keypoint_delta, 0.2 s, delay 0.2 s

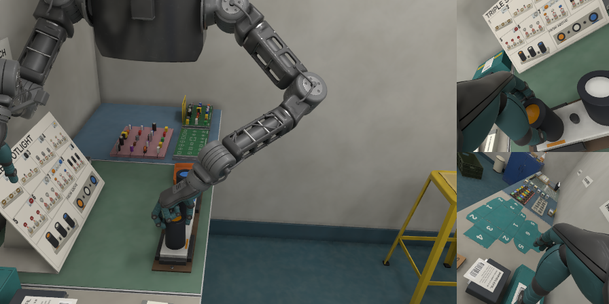R -409 463 634, 0 100 0, -3 0 -100, 96, tips 15 -12 123, 21 106 124, 4 106 125, -13 107 122. L -109 699 869, 0 100 0, 99 0 17, 48, tips 15 -14 125, 24 -77 125, 6 -76 125, -10 -43 56. Base. Camera 1626, 2 48 87, 100 -5 0

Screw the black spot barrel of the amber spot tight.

R500500500501500500501500500 L500500501473500456524500546t502467492i498517496m500517494r500500500 B500500500
